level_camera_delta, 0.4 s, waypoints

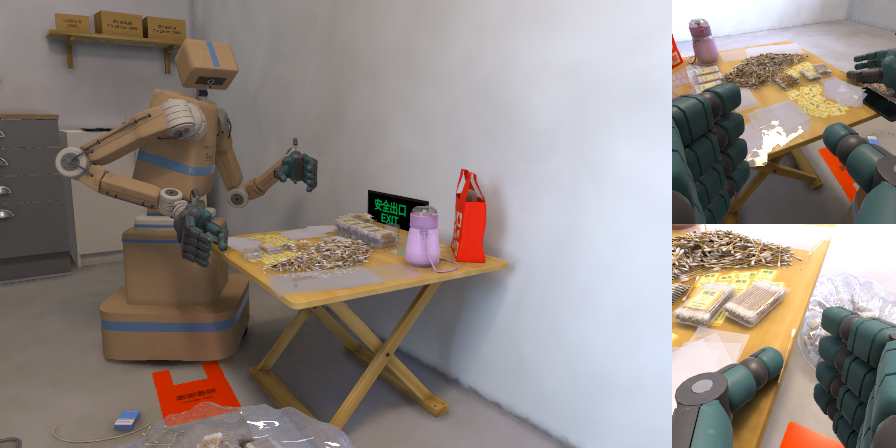R -355 376 1499, 70 40 -59, -67 6 -74, 33, tips 0 -14 180, 43 44 185, 14 44 185, -14 44 185, -43 44 185. L -151 222 1984, 10 24 -97, -99 0 -11, 75, tips 0 52 180, 43 -49 184, 14 -49 184, -14 -49 184, -43 -49 184. Camera 883, 0 20 98, 100 -1 0

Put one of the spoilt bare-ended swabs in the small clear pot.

R500500500500500500487t500500500i500487500m500487500r500487500l500487500 L500500500t500500500i500500499m500500500r500500500l500500500
